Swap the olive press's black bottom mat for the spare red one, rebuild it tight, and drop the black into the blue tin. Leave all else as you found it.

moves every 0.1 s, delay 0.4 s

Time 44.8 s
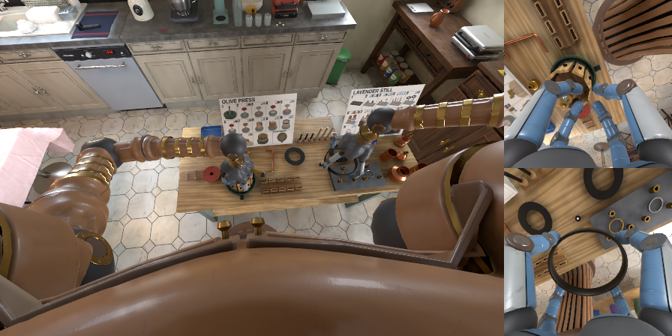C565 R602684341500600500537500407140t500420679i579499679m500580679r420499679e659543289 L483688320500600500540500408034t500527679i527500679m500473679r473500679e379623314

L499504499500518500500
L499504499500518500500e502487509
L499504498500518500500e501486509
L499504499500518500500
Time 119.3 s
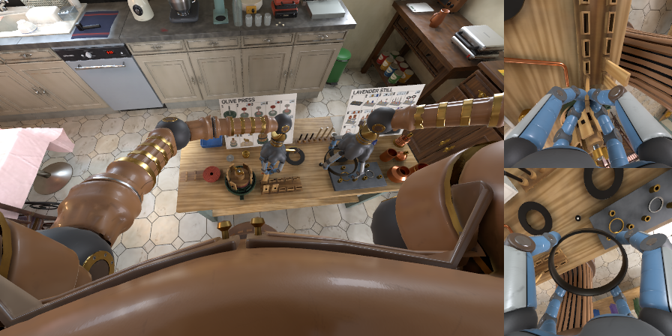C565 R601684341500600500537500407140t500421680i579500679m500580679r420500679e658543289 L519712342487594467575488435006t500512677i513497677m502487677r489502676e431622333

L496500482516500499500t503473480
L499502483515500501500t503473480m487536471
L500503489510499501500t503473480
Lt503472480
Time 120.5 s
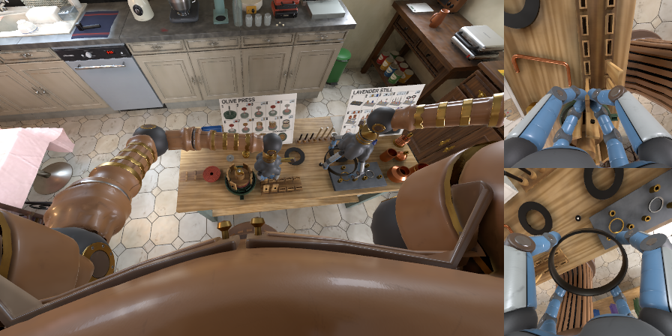C565 R601684341500600500537500407140t500421680i579500679m500580679r420500679e659543289 L516711335501600498574497432006t500512677i513497677m502487677r489502676e412625329

L499498511486501502500t504472479
L503500510487500505500t504472479m485536470
L506500508490499508500t504472479
L506500504494500508500t504472479
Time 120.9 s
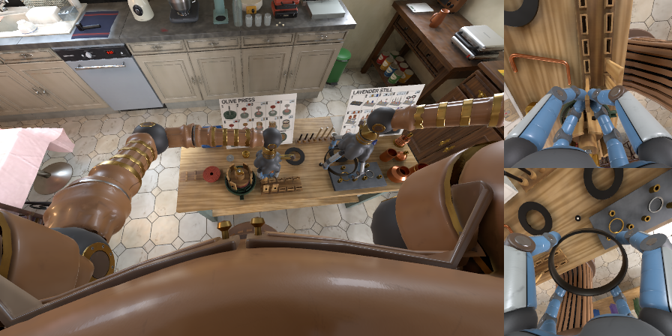C565 R601684341500600500537500407140t500421680i579500679m500580679r420500679e658543289 L515710337500599490574493433006t500512677i513497677m502487677r489502676e413624330

L505500502497500507500t504472479
L502500500t504472479
Lt504472479
Lt504472479
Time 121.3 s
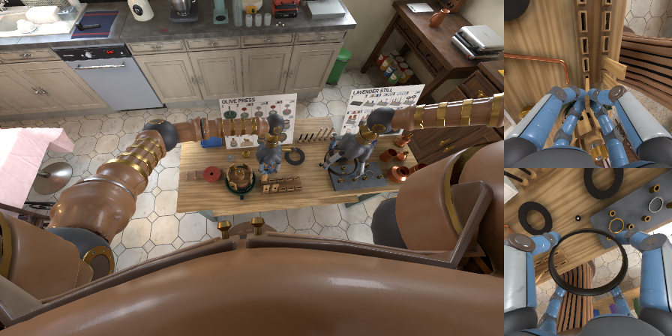C565 R601684341500600500537500407140t500421680i579500679m500580679r420500679e659543289 L517709341493595471575485435006t500512677i513497677m502487677r489502676e423623332

Lt504472479
Lt504472479m484536470
Lt504472479
L500500499499500501500t504472479
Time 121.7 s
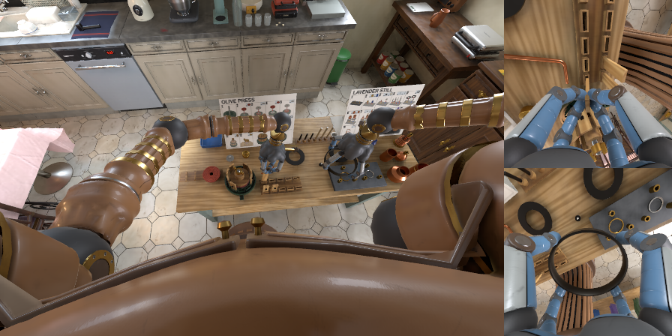C565 R601684341500600500537500407140t500421680i579500679m500580679r420500679e658543289 L517710341487594468575488435006t500512677i513497677m502487677r489502676e428621334

Lt504472479
Lt504472479
L499501497t504472479
L499504496t504472479
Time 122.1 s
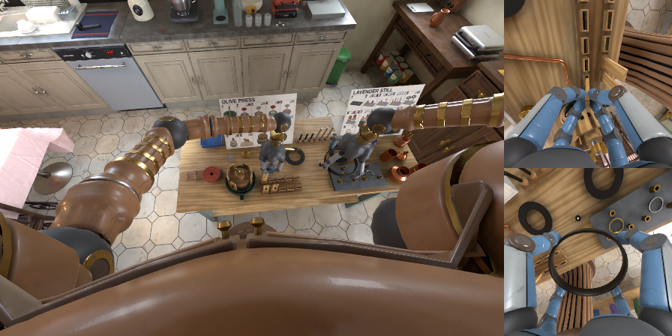C565 R601684341500600500537500407140t500421680i579500679m500580679r420500679e658543289 L518710341487594468575488435006t500512677i513497677m502487677r489502676e429621333

L499505496500499500500t505472479
L499504498t505472479e503499501
L500502500t505472479m483536470
L502500502t505472478
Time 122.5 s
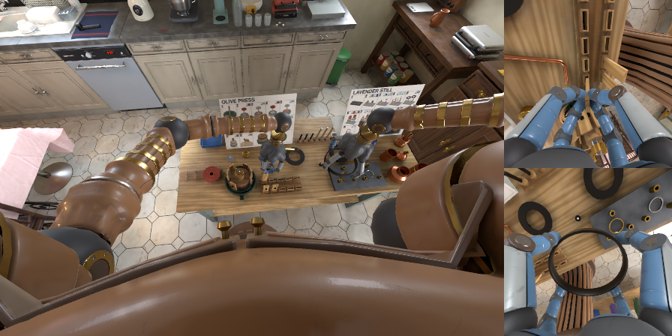C565 R601684341500600500537500407140t500421680i579500679m500580679r420500679e658543289 L518710341486593467576488436006t500512677i513497677m502487677r489502676e430622333

L503499503t505472478
L502500503500500499500t505472478
L495500499503501493500t505472479m483537469
L488499494506501487500t505472479
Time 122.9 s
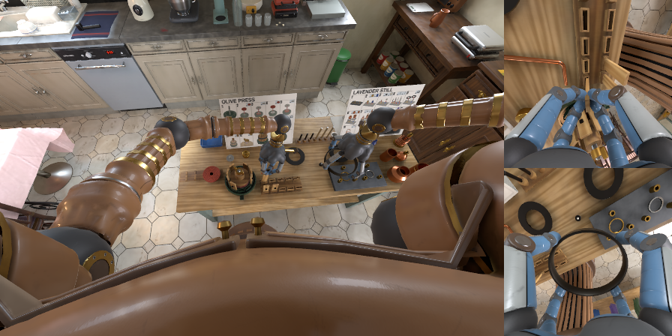C565 R601684341500600500537500407140t500421680i579500679m500580679r420500679e658543289 L518712341487593467576488436006t500512677i513497677m502487677r489502676e430622334

L487499489510501488500t505472479
L492499485514500493500t505472478
L497501482516499498500t505472479e485500497
L499502482516499501500t505472479
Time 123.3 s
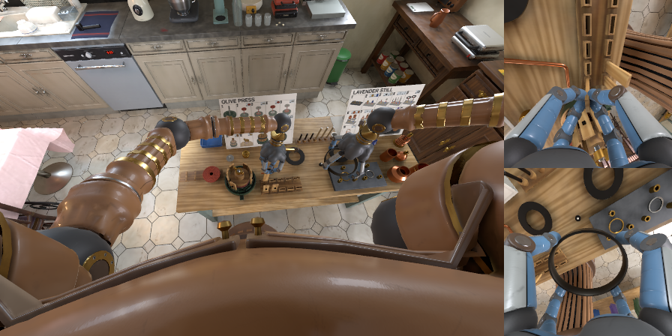C565 R601684341500600500537500407140t500421680i579500679m500580679r420500679e658543289 L518712342490594468575486436006t500512677i513497677m502487677r489502676e427622333

L499503488510500502500t505472478m482537469
L499504494503500501500t505472478
Lt505472478
Lt505472478
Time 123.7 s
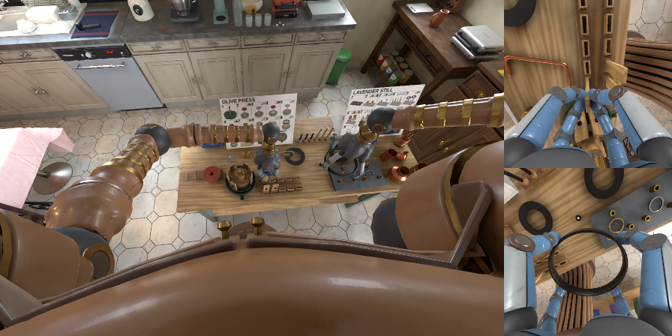C565 R602683341500600500537500407140t500421680i579500679m500580679r420500679e659543289 L516712338502599487574490433006t500512677i513497677m502487677r489502676e414625329

L498503498t505471478
L498501498t505471478
L498497499498500500500t505471478
L498494503494500500500t505471478
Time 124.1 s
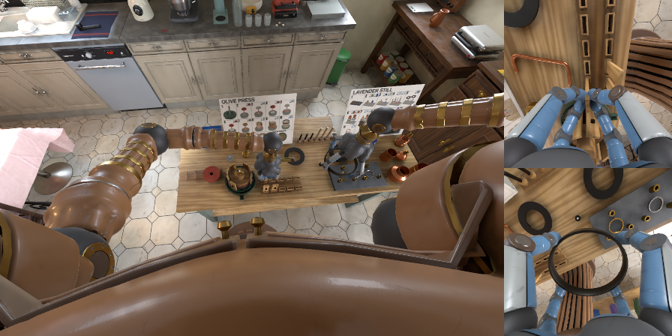C565 R601684341500600500537500407140t500421680i579500679m500580679r420500679e658543290 L516712336500600497574497433006t500512677i513497677m501487677r489502676e413624330

L497492508490500501500t505471478m482537469
L498494510488500501500t505471478
L499498511486500501500t505471478
L502500509487500505500t505471478e525494508
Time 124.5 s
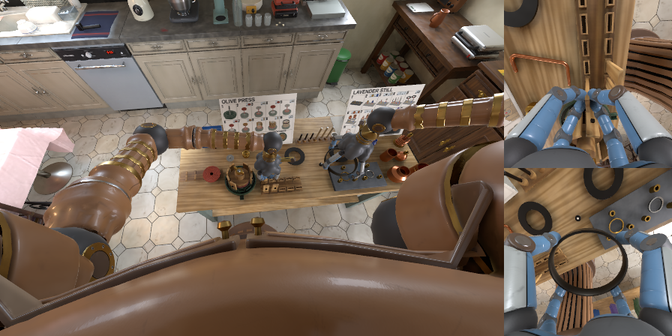C565 R601684341500600500537500407140t500421680i579500679m500580679r420500679e658543289 L516711335500600495574496433006t500512677i513497677m501487677r489502676e413624329

L505501508490500508500t505471478e535491511
L507500505494500508500t505471478
L506500501497500507500t506471478m481537468
L502499500500500504500t506471478
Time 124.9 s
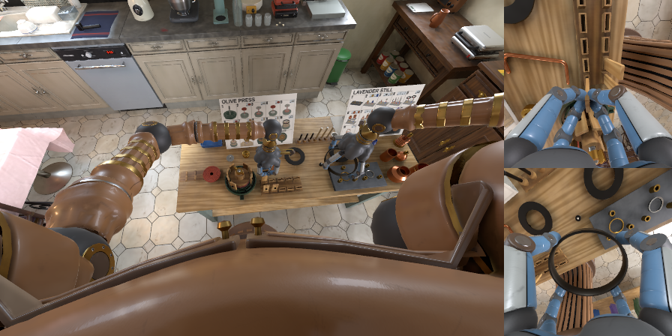C565 R601683341500600500537500407140t500421680i579500679m500580679r420500679e659543289 L515709339499597477574486434006t500512677i513497677m501487677r489502676e416624330

Lt506471478
L498499499t506471478
L499500499500500500500t506471478
Lt506471478
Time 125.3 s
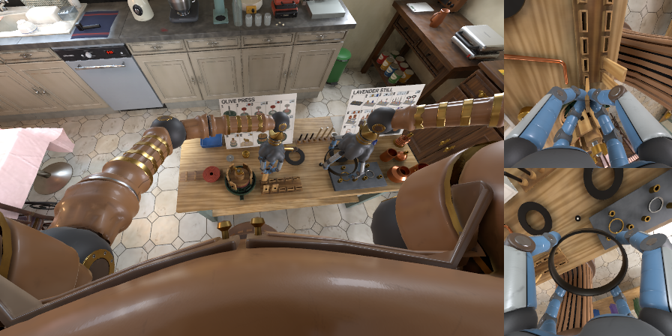C565 R601684341500600500537500407140t500421680i579500679m500580679r420500679e658543289 L517709341488593466575487436006t500512677i513497677m501487677r489502676e428621334

Lt506471478
Lt506471478
Lt506471478
Lt506471478
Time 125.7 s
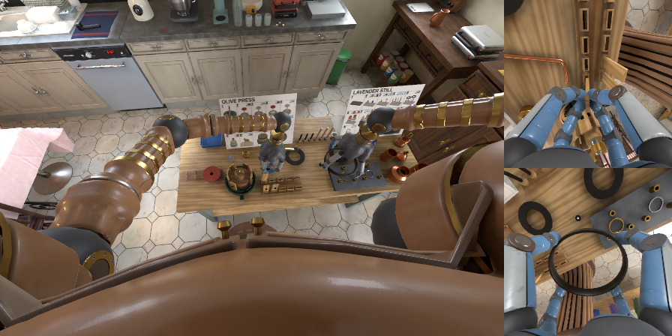C565 R601683341500600500537500407140t500421680i579500679m500580679r420500679e659543289 L518710342487593467576488436006t500512677i513497677m501487677r489502676e430621334

L499498498500501500500t506471478
Lt506471478
L501501498t506471478
L501504497t506471478
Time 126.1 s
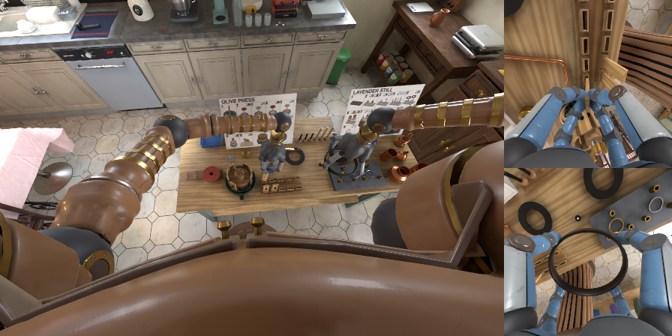C565 R601684341500600500537500407140t500421680i579500679m500580679r420500679e658543289 L518710341487593467576488436006t500512677i513497677m501487677r489502676e430621334

L500505497t506471478
L500504499t506471478
L501502501t506471478
L502500502t506471478
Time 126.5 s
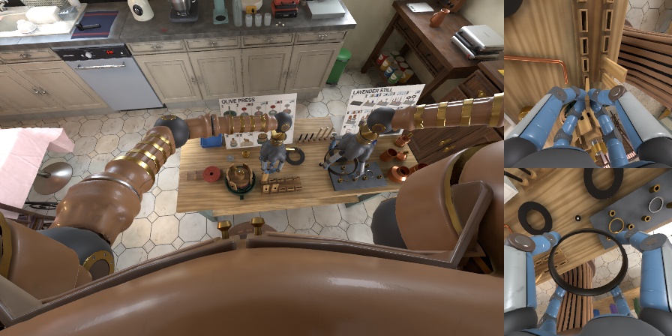C565 R601684341500600500537500407140t500421680i579500679m500580679r420500679e658543289 L518710341486593467575488435006t500512677i513497677m501487677r489502676e430621334

L502500502t506471478r532479474
L502500502500501499500t506471478
L495500499502501493500t506471478
L488499495506500487500t506471478
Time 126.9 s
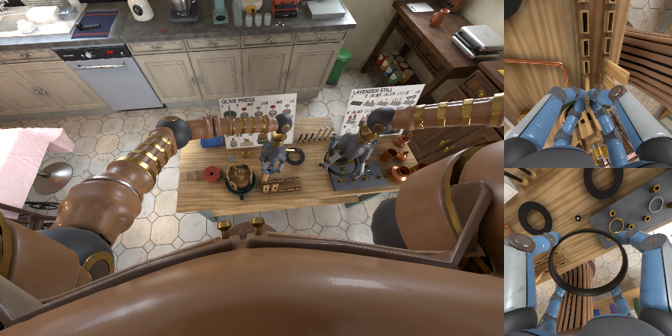C565 R601683341500600500537500407140t500421680i579500679m500580679r420500679e658543289 L519712342486593467575488435006t500512677i513497677m501487677r489502676e431621334

L487498489510500488500t506471478e457506491
L492498484514500494500t506471478
L497500482516500499500t506471478
L500502483515499501500t506471478
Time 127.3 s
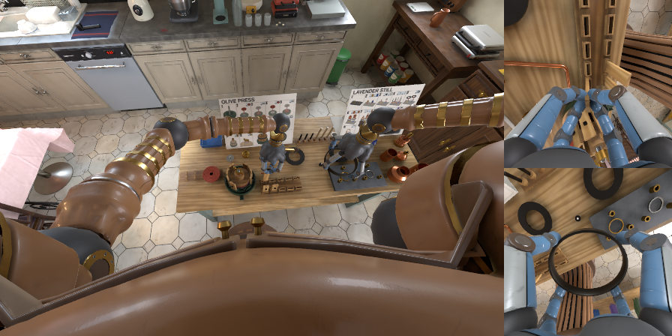C565 R601684341500600500537500407140t500421680i579500679m500580679r420500679e658543289 L518712342492595469574484434006t500512677i513497677m501487677r489502676e428622333

L500502489509499501500t506471477
L499503494t506471477
Lt506471477
L499503498t506471477
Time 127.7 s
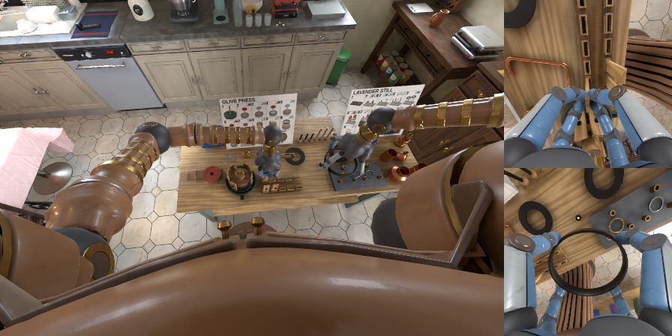C565 R602683341500600500537500407140t500421680i579500679m500580679r420500679e659543289 L517712337500600490573493432006t500512677i513497677m501487677r489503676e415624330

L499502498t506471477
L499500498t506471477
L499497499498500500500t506471477
L498493503494500501500t506471477
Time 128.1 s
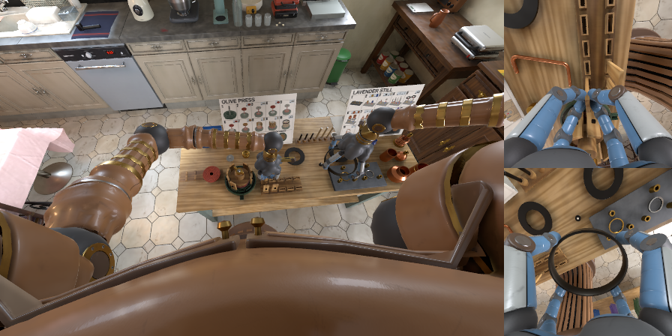C565 R601684341500600500537500407140t500421680i579500679m500580679r420500679e659543289 L516712336500600496573497432006t500512677i513497677m501487677r489503676e414624330

L497492507490501501500t506471477e506493506
L497495510488501501500t506471477e509494506
L498497511486500501500t507471477e513497504
L501499509487499505500t507471477
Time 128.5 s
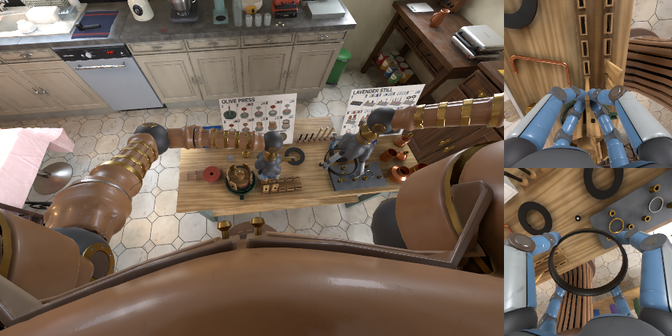C565 R601684341500600500537500407140t500421680i579500679m500580679r420500679e658543289 L516711336500600494573496432006t500512677i513497677m501487677r489503676e413624330

L505501507490500508500t507471477
L507501504494500508500t507471477
L506500502497500507500t507471477
Lt507471477
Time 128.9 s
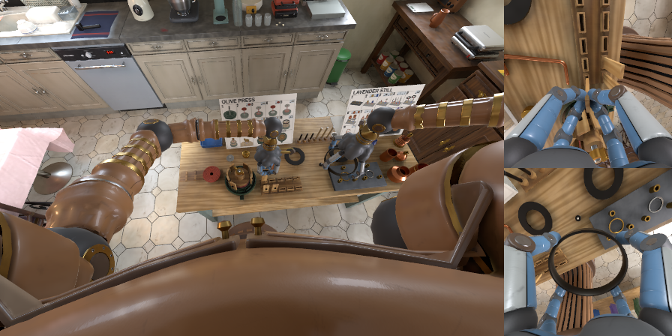C565 R601684341500600500537500407140t500421680i579500679m500580679r420500679e659543289 L515709340497597475573485433006t500512677i513497677m501487677r489503676e417622331

L499499499501500501500t507471477
Lt507471477
Lt507471477
L499500499500500500500t507471477
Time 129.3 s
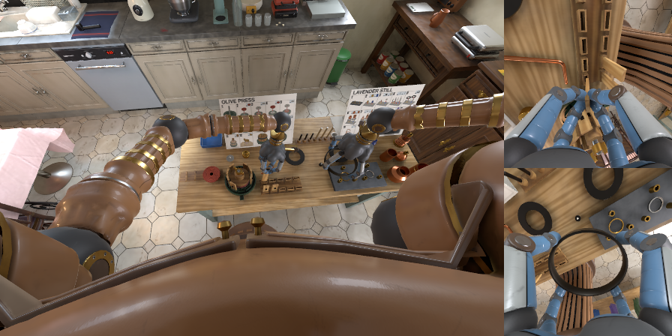C565 R601684341500600500537500407140t500421680i579500679m500580679r420500679e658543289 L518710341486593466575487435006t500512677i513497677m501487677r489503676e429621334

Lt507471477
Lt507471477
L499499500t507471477
L499500500t507471477
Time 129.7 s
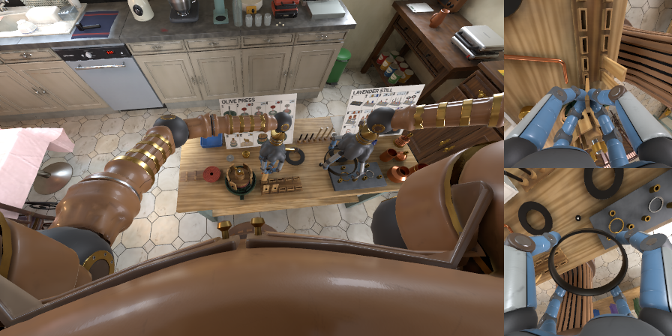C565 R601684341500600500537500407140t500421680i579500679m500580679r420500679e659543289 L518710341486593467575488435006t500512677i513497677m501487677r489503676e430620334

L498502498500501500500t507471477
L497505495t507471477
L498505496t507471477
L499504498t507471477
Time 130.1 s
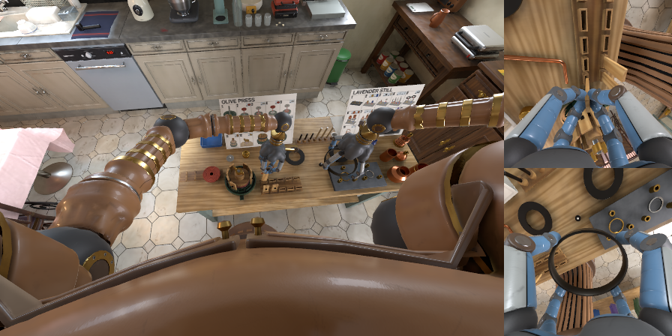C565 R601684341500600500537500407140t500421680i579500679m500580679r420500679e658543289 L518710342486593467575488435006t500512677i513497677m501487677r489503676e430620334

L501502501t507471477
L502501502t507471477
L502500503t507471477
L502499502500500499500t507471477
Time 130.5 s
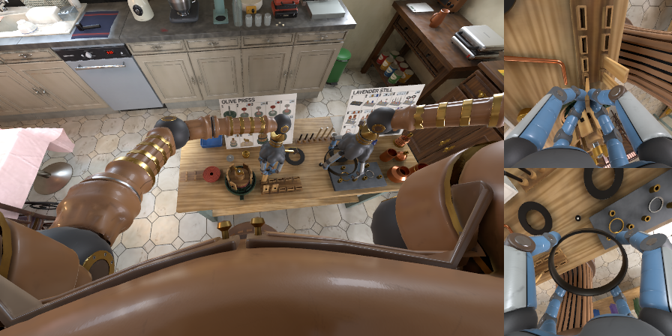C565 R601684341500600500537500407140t500421680i579500679m500580679r420500679e658543289 L517712341486593467574488434006t500512677i513497677m501487677r489503676e430621334

L496499499503500493500t507471477e482502498
L488500495506500487500t507471477e457507492
L487500489510500488500t507471477e456508490
L491500484514501493500t507471478
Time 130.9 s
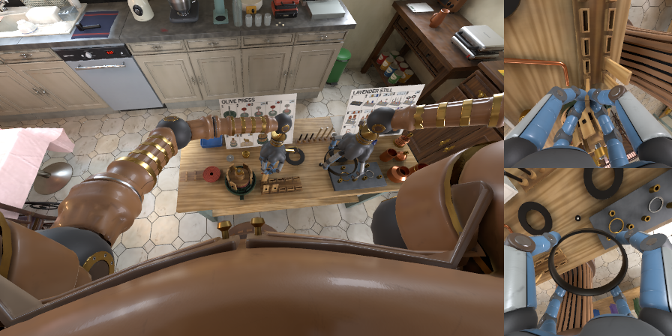C565 R601684341500600500537500407140t500421680i579500679m500580679r420500679e658543289 L518713342486593466574487434006t500512677i513497677m501487677r489503676e432622334

L496501481516500498500t507471478
L499503482516499501500t507471478
L500504487510499502500t507471478
Lt507471478
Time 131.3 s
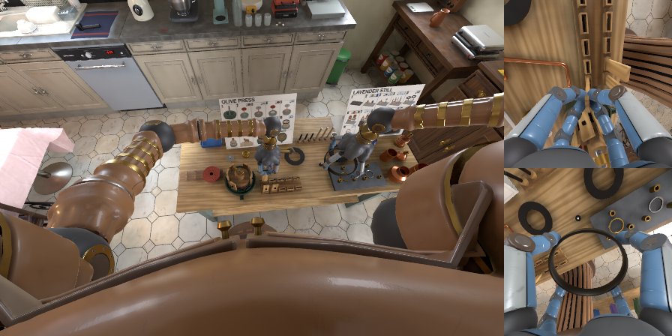C565 R601683341500600500537500407140t500421680i579500679m500580679r420500679e659543289 L516712340500597477572484432006t500512677i513497677m501487677r489503676e418623331

Lt507471478
Lt507471478
Lt507471478
L498501497t507471478
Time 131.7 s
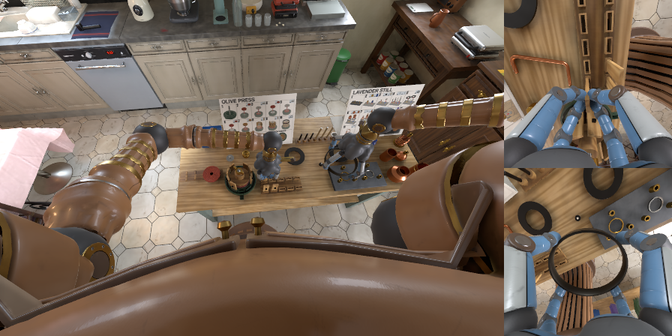C565 R601684341500600500537500407140t500421680i579500679m500580679r420500679e658543289 L515711336500600496572497431006t500512677i513497677m501487677r489503676e413624330

L498498498498500500500t507471478
L498494502495500500500t507471478e503495503
L498492507491500501500t507471478e506493505
L498494510488501501500t507471478e510495505
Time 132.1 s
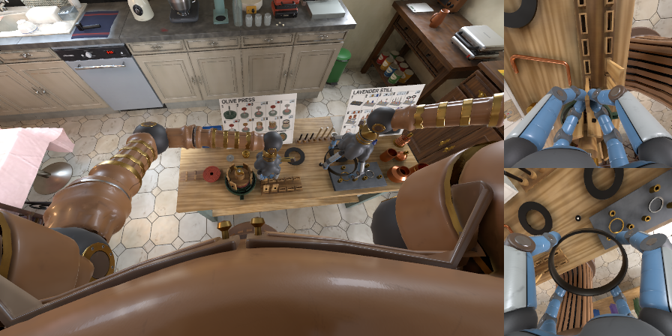C565 R601684341500600500537500407140t500421680i579500679m500580679r420500679e659543289 L516711336500600496572497431006t500512677i513497677m501487677r489503676e413624330

L499498511486501502500t507471478e515498505
L503499511487500505500t507471478e526497507
L506500508490499508500t507471478e536495508
L507500504493499508500t507471478e534494507
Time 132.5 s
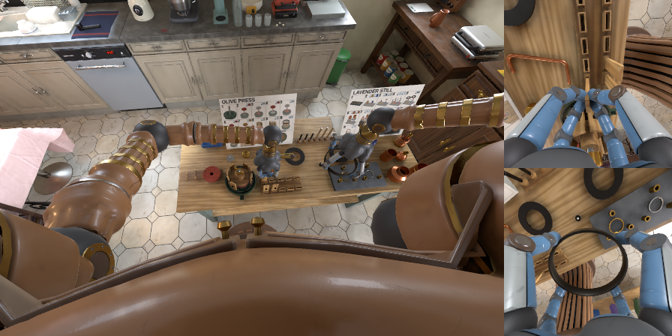C565 R601684341500600500537500407140t500421680i579500679m500580679r420500679e659543289 L515710337499599486572491431006t500512677i513497677m501487677r489503676e414623331

L506501502497500507500t507471478
Lt507471478
L499499499500500501500t507471478
Lt507471478
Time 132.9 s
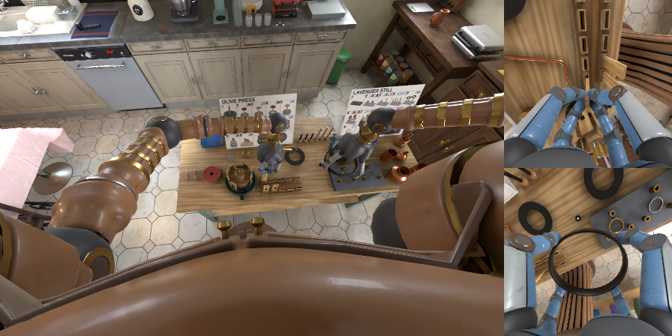C565 R601684341500600500537500407140t500421680i579500679m500580679r420500679e659543289 L517710341491594468574485434006t500512677i513497677m501487677r489503676e424621333

Lt507471478
Lt507471478
L500500498t507471478
L499500498501499500500t507471478
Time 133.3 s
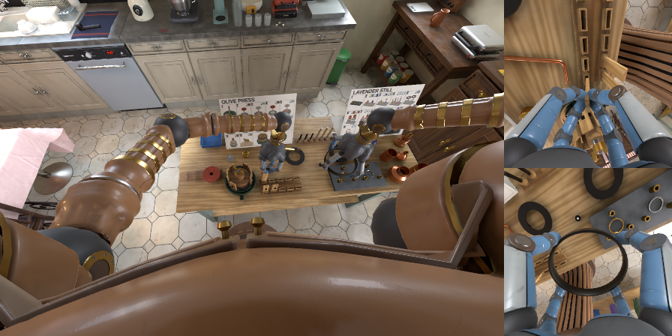C565 R601684341500600500537500407140t500421680i579500679m500580679r420500679e658543289 L517710342486593466574487434006t500512677i513497677m501487677r489503676e430620335

L498500497t507471478
L497500497501499499500t507471478
L498502497t507471478
L499504496t507471478
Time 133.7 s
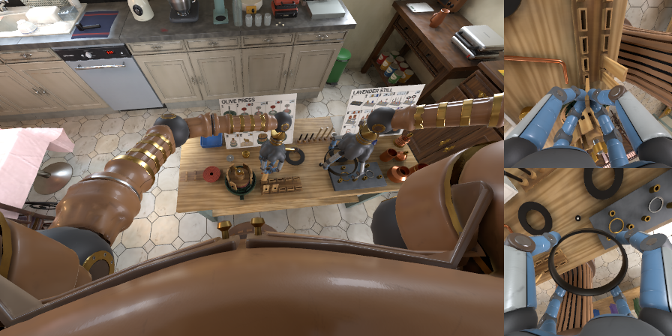C565 R601684341500600500537500407140t500421680i579500679m500580679r420500679e658543289 L518710341486593466574487434006t500512677i513497677m501487677r489503676e430620335

L500505497t507471478
L500504498t507471478
L500502500t507471478
L501500502t507471478
